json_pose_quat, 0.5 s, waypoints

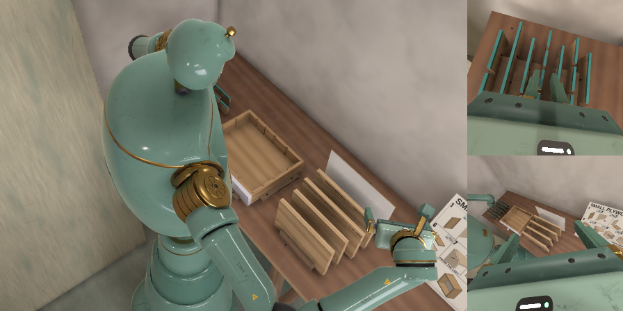R 458 -334 570, 28 79 -55, 94 -34 -1, 110. L 94 631 92, -31 58 -75, 88 47 0, 22. Base. Camera -49 -840 1566, 14 59 -80, 98 -18 4
{"right": {"position": [0.458, -0.334, 0.570], "rotation": [0.276, -0.721, -0.505, -0.386], "gripper": 0.110}, "left": {"position": [0.094, 0.631, 0.092], "rotation": [0.301, -0.484, -0.801, -0.181], "gripper": 0.022}, "base": [0.000, 0.000, 0.000]}

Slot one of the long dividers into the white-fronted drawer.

{"left": {"position": [0.087, 0.635, 0.046], "rotation": [0.305, -0.483, -0.800, -0.182]}}
